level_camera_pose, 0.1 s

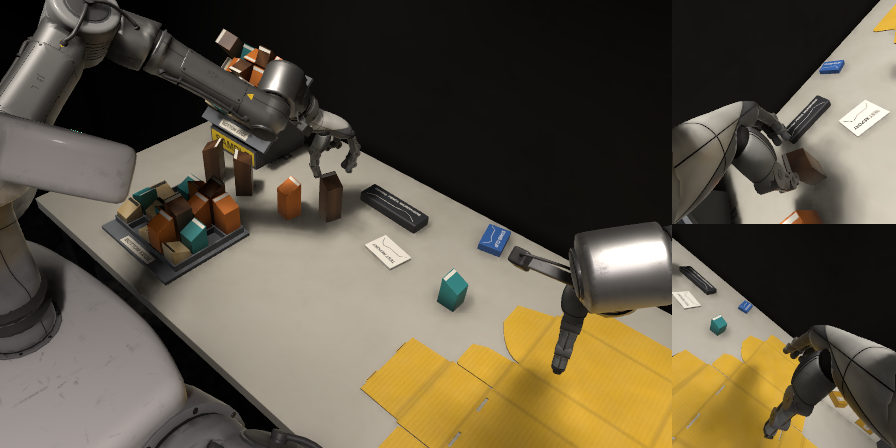R 328 566 468, 0 100 0, 60 0 80, 104, tips 9 -10 133, 25 112 135, 6 113 135, -11 113 131. L 26 701 994, 0 100 -1, -87 -1 -49, 52, tips 13 -17 134, 26 -85 136, 7 -85 135, -11 -44 71. Base. Camera 830, 3 65 76, 100 -5 0
R582642367500600500560500580104t500500500i500500500m500500500r500500500 L506675498500600499413499451052t500500500i500500500m500500500r500500500 B500500500

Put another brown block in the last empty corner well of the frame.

L507675498500600500413500451052r500500499
